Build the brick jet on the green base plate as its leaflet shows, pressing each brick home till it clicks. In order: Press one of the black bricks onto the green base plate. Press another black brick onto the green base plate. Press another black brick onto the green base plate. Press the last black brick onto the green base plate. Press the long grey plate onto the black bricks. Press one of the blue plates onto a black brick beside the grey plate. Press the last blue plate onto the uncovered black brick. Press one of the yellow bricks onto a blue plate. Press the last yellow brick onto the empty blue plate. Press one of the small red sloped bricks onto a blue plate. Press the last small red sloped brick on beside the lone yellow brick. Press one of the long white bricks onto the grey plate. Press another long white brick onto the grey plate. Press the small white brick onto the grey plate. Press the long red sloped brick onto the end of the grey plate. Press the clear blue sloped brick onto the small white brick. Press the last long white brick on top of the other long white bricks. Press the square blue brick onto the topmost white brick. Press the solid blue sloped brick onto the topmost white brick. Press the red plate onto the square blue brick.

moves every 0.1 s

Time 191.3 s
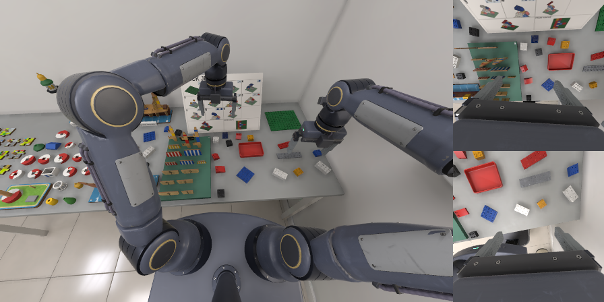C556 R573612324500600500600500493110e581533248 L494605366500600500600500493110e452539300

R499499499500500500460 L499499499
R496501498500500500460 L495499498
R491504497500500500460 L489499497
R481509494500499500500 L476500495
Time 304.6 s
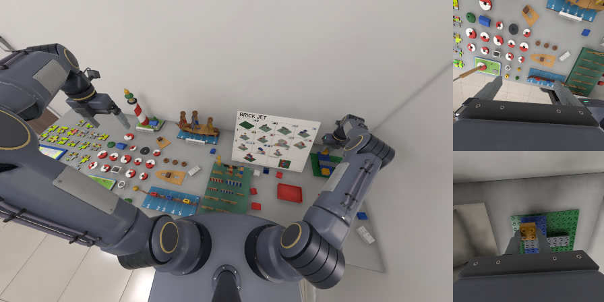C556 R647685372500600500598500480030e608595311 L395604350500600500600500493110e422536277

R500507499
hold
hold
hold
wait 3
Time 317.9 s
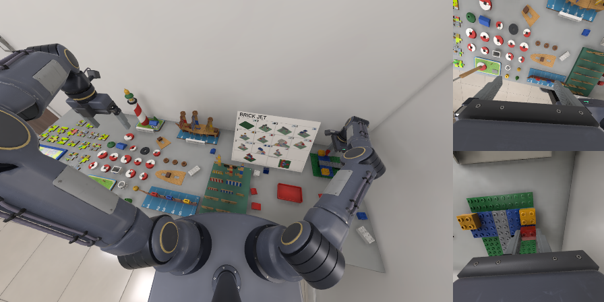C556 R655687372500600501520499598030e612607309 L395604350500600500600500493110e422536277

R495504501
R496503501
R498503500
R499503499
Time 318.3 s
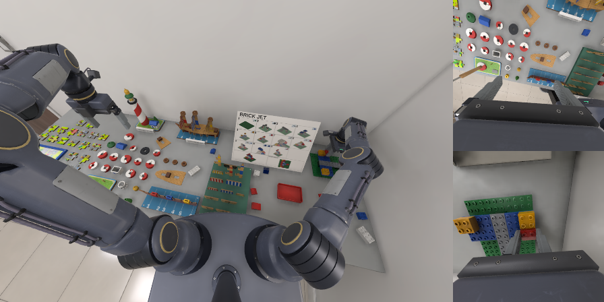C556 R654689373500600501520499598030e612609309 L395604350500600500600500493110e422536277

R499503498
R499503498
R499506498
R498509498
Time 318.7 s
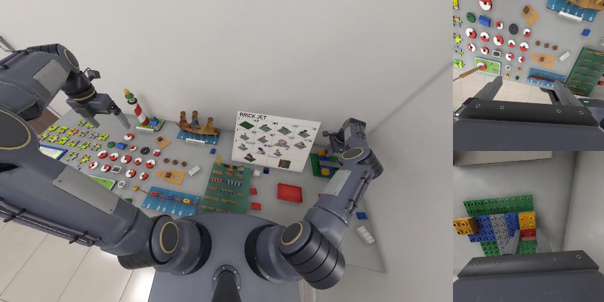C556 R654690373501600501520499598030e612609309 L395604350500600500600500493110e422536277

R498511497
R498511497
R498512497
hold
hold
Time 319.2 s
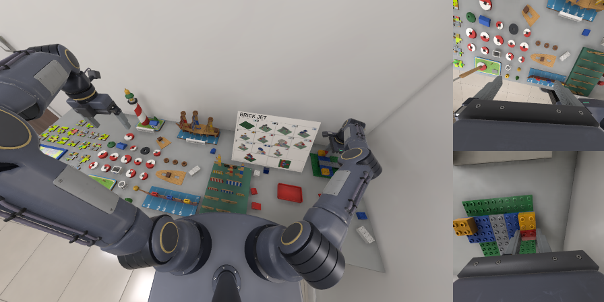C556 R654690373501600501520499598030e612610310 L395605351500600500600500493110e422536278

R499505498
R499500498499500501510
R499499498499500501509
hold
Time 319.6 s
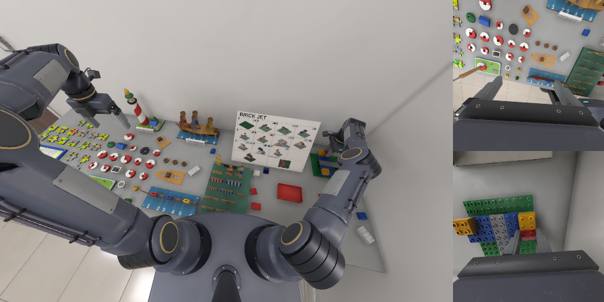C556 R654690373500600500520500598030e612610309 L395604350500600500600500493110e422536277

hold
hold
hold
R500497499
R500492499
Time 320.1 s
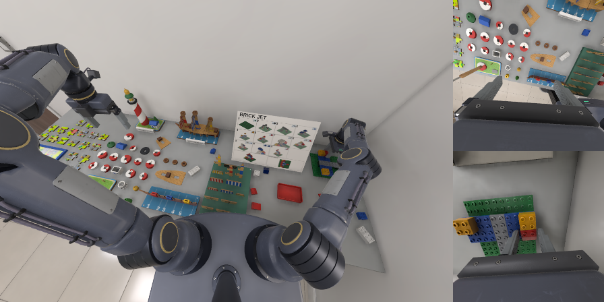C556 R654690372500600500520500598039e612610309 L395604350500600500600500493110e422536277

R498485498
R492480490501499501500
R484479479501498502506
R476485466501497503500
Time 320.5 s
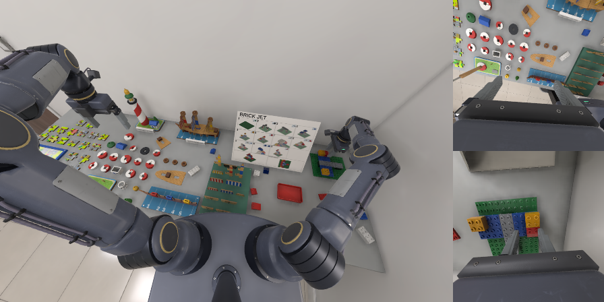C556 R651683369499600501518499598039e615597304 L395604350500600500600500493110e422536277

R469493459500497503500
R465499455500496504500e509461466
R461499453500496505500
R459499454500496505500
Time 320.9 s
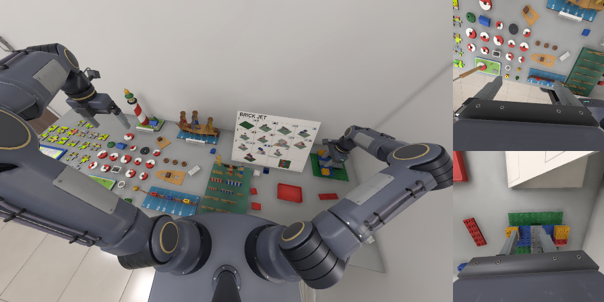C556 R637681351494600502513499599045e618578289 L395604350500600500600500493110e422536277

R456499457500496505500
R454499460500495505500
R452499463500495505500
R449499465500495505500
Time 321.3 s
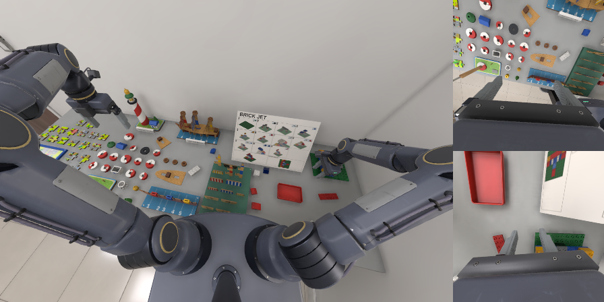C556 R618681335487599502507499600045e616566280 L395604350500600500600500493110e422536277

R448498469500495505500
R444498472499495506500
R444498477499496506500
R442499481500496505500
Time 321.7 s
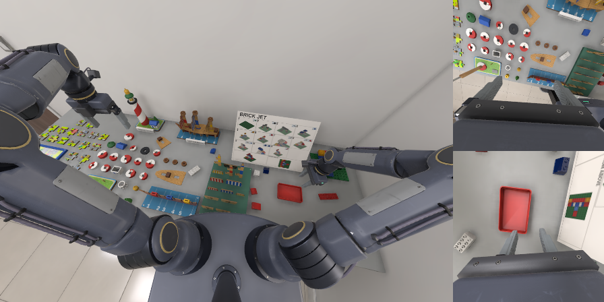C556 R595681324480598500501500600045e613560278 L395604351500600500600500493110e422536277

R441498484500495505500
R440498487499495505500
R441498491499495505500
R439498495500496505500
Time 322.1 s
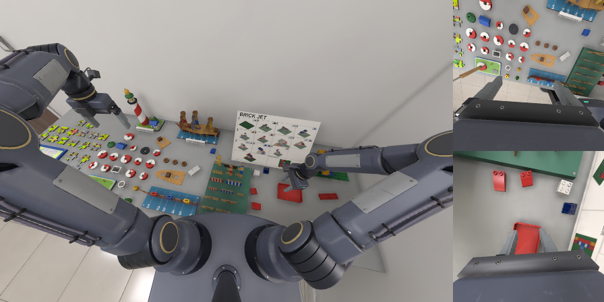C556 R571680319474597499494500600045e607558283 L395604351500600500600500493110e422536278

R440498498500496505500
R442500500499496504500
R442502501499496504500
R454510501500497504500
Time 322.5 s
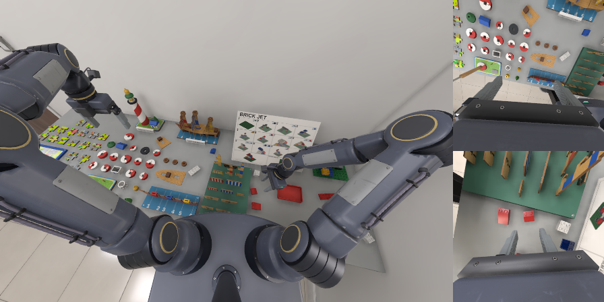C556 R546680320469595496488500599045e598559297 L395604350500600500600500493110e422536277

R471520500
R485524500500499501500
R494520500
R499512500
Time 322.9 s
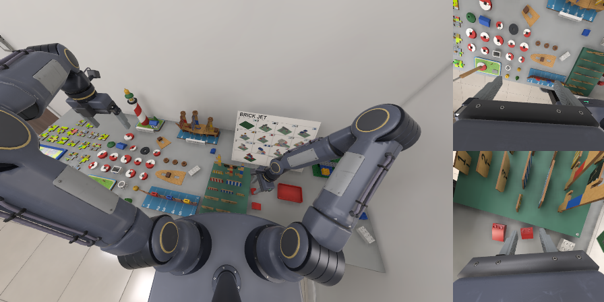C556 R537689320467594495486500599045e592565308 L395604350500600500600500493110e422536277

hold
hold
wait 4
R501500500
hold
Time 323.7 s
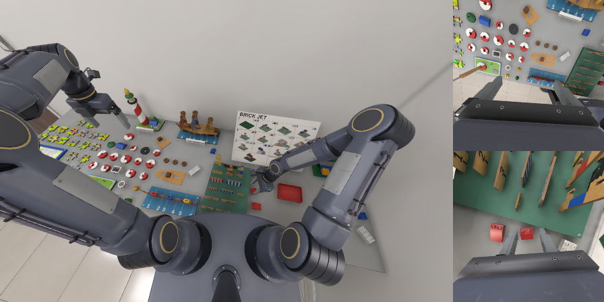C556 R538690320467594495486500599045e592566309 L395604350500600500600500493110e422536277

hold
R502503497
R503506496500500501500
R503512496
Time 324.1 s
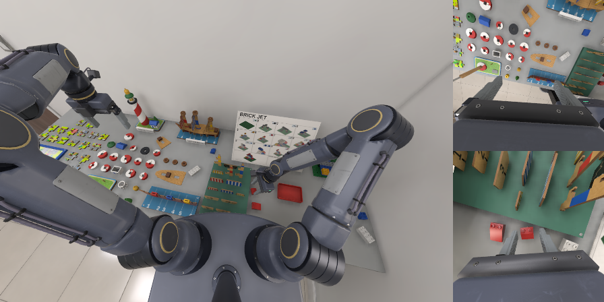C556 R538691320466594495486500599045e592567309 L395604350500600500600500493110e422536277

R503515497
R502513498
R501509499500500500460
R500504500500500500460
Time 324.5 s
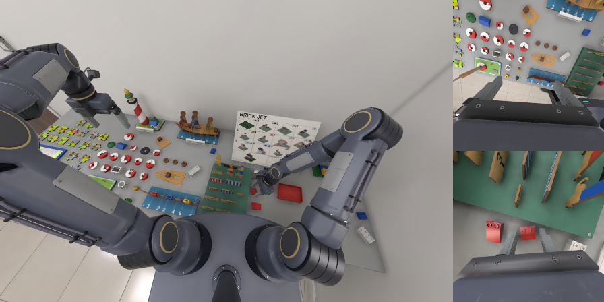C556 R539697319466594495486500599045e592571312 L395604350500600500600500493110e422536277

R499502499500500500460
hold
R500499499501500500465
R500499499
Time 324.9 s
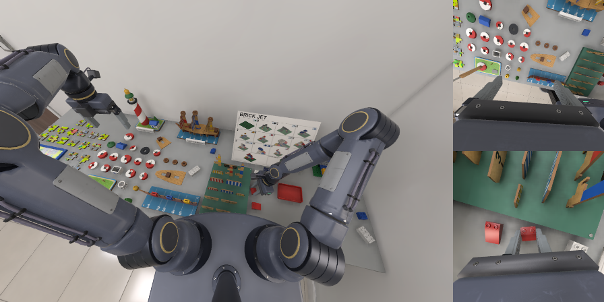C556 R539697319466594495486500599030e591572313 L395604350500600500600500493110e422536277

hold
hold
hold
hold
R501493499
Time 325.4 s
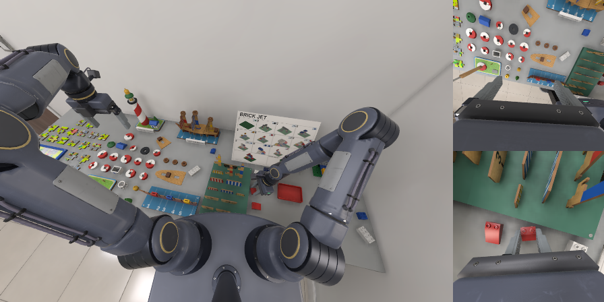C556 R538697319466594496486499599030e591571313 L395604350500600500600500493110e422536277

R503486500
R514482502500501500500
R528482505500503500500
R543486507500504500500
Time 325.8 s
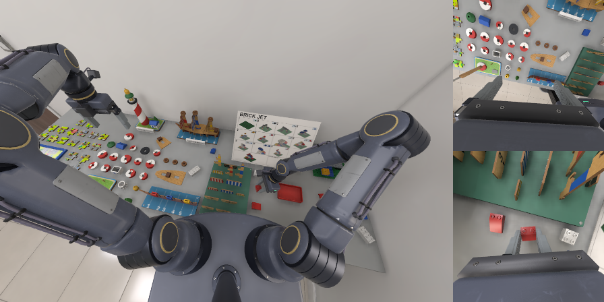C556 R546690321466594497489499599030e598567305 L395604350500600500600500493110e422536277

R553491510500504500500
R556493511500505500500
R558493511500505500500
R557493511500505500500
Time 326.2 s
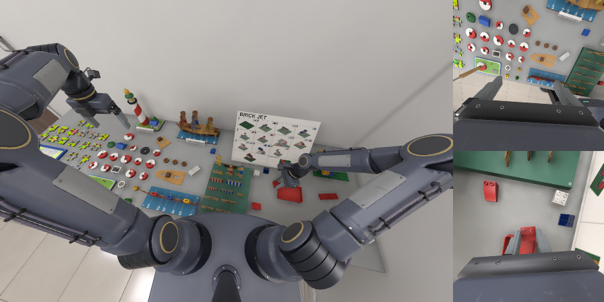C556 R570687325466594499496500600030e613568288 L395604350500600500600500493110e422536277

R557493511500505500500
R556493511500505500500
R556493511500505500500
R558493511500505500500
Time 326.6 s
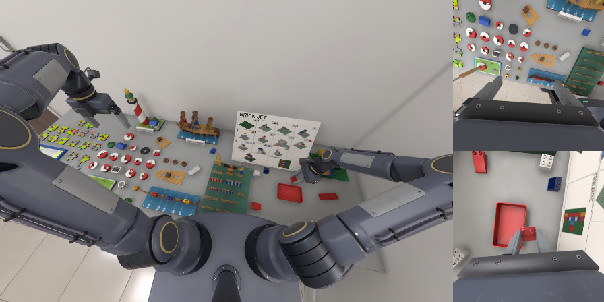C556 R594684330465594501503500600030e620571277 L395604350500600500600500493110e422536277

R557493511500505500500
R557493511500505499500
R556493511500505499500
R556494511500505500500
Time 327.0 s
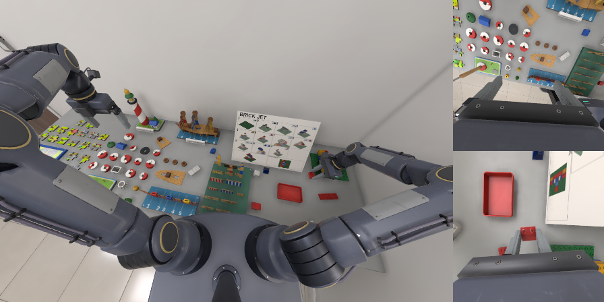C556 R618681334466594503510500600030e624575274 L395604350500600500600500493110e422536277

R555495511501505500500
R557496511501505499500
R555498511500505499500
R546503509500505500500
